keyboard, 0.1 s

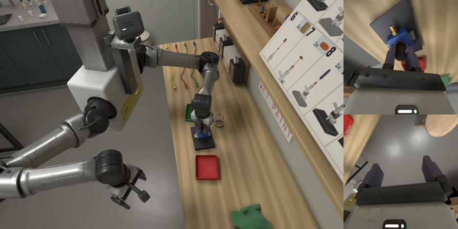R -200 737 343, 15 99 4, -47 11 -88, 94. L 67 894 718, 0 100 0, 85 0 -53, 27. Base. Camera 978, -7 74 67, 100 9 0

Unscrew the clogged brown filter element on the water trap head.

L> z14
